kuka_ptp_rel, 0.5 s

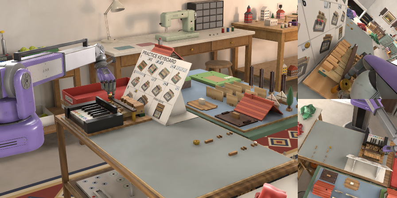R joints -48 85 312 -27 -111 131, 597 478 93, -1 -1 -100, 5 -100 1, 11, tips 14 25 121, 16 70 123, 7 32 73, -8 28 67, -17 31 58. Torso joints 687. Base. Camera -86 -1384 714, 41 86 -31, 90 -44 -4

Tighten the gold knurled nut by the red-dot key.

PTP_REL {A1 -1.64, A2 -0.06, A3 -56.4, A4 -8.21, A5 15.60, A6 -24.83}
GRIP(15.2)
SET_thumb({thumb_x 0.1, thumb_y 1.9, thumb_z 0.1})
SET_middle({middle_x -0.4, middle_y 2.7, middle_z 9.0})
SET_ring({ring_x -0.5, ring_y 1.2, ring_z 4.9})
SET_little({little_x -0.1, little_y -0.1, little_z 4.8})
